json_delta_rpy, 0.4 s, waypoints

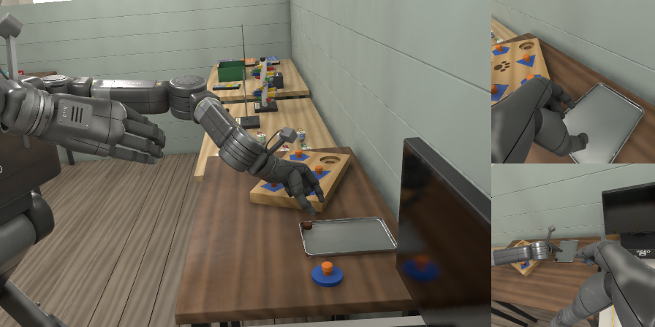R 460 -101 1174, -24 74 -63, 96 29 -2, 96, tips 15 -12 123, 21 106 124, 4 106 125, -13 107 122, -28 104 102. L 679 243 910, 55 -6 -83, -10 -99 0, 29, tips 15 -17 124, 15 -77 126, 6 -44 74, -10 -40 66, -21 -39 59. Camera 878 -621 1377, -36 85 -38, 93 35 -8

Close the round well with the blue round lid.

{"right": {"position": {"x": 0.0, "y": -1.1, "z": -0.3}}, "left": {"position": {"x": 44.7, "y": -129.9, "z": -23.4}, "rotation": {"roll": 0.1, "pitch": -1.4, "yaw": -15.4}, "grip": 0.29, "thumb": {"thumb_x": 0.3, "thumb_y": 0.5, "thumb_z": -0.1}, "middle": {"middle_x": 0.0, "middle_y": -0.1, "middle_z": 0.1}, "ring": {"ring_x": 0.0, "ring_y": -0.1, "ring_z": 0.1}, "little": {"little_x": 0.3, "little_y": 0.0, "little_z": 0.1}}}
